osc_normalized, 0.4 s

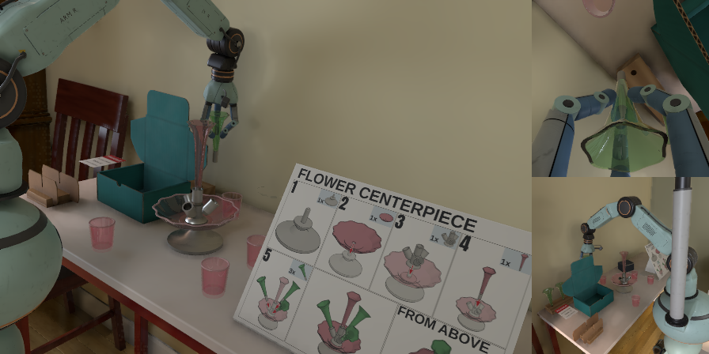R 619 39 993, 7 9 -99, -34 94 6, 17, tips 0 -13 146, 16 9 146, -16 9 146. Base. Camera -356 -841 1306, 77 55 -31, 61 -79 9

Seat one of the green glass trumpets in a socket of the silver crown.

[-0.095, -0.486, 0.200, 0.173, 0.157, -0.368, 0.97, 0.000, 0.000, 0.000, 0.000, 0.000, 0.000, 0.000, 0.000, 0.000, 0.000, 0.000, 0.000]
